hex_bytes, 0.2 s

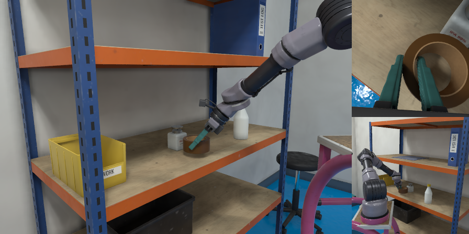R 63 285 930, -62 76 16, 25 0 97, 22. Camera 339, 0 18 98, 100 1 0

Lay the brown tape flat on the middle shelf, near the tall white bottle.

6CF9706E0800800800D30
